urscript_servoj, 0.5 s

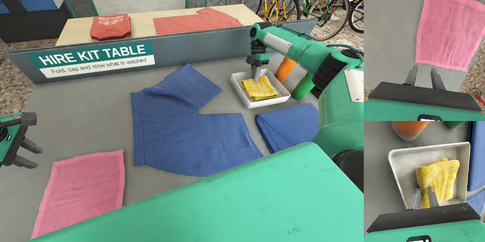R joints 79 54 -86 53 90 -108 95, 600 -576 38, -43 4 -90, -90 8 43, 20. L joints 89 74 -86 131 91 -92 -39, 417 331 125, -1 0 -100, -99 11 1, 36. Torso joints 564. Base. Camera 123 -23 544, 55 -18 -82, -32 -95 0
servoj([1.3829, 0.9365, -1.4996, 0.9308, 1.5648, -1.8764, 1.6576]) # right
rq_move(208) # right
servoj([1.5462, 1.2988, -1.5089, 2.2939, 1.5956, -1.6085, -0.6860]) # left
rq_move(172) # left
set_torso([0.564])
set_base([0.000, 0.000, 0.0000])

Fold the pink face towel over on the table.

servoj([1.3866, 0.9352, -1.4981, 0.9285, 1.5636, -1.8816, 1.6567]) # right
rq_move(185) # right
